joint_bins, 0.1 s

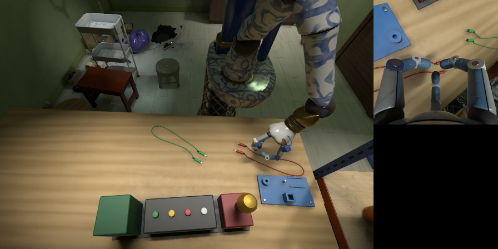R joints -1 32 24 120 118 -53 37, 475 20 896, 20 -51 -84, -84 -53 12, 21, tips 0 -19 133, 16 9 132, -16 9 133. Torso joints 530. Base. Camera 758 -252 1516, -55 0 -84, 0 100 -1

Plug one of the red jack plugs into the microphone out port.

127 134 128 122 137 122 132 40 128 128 128 128 128 128 128 128 128 128 128 128 128
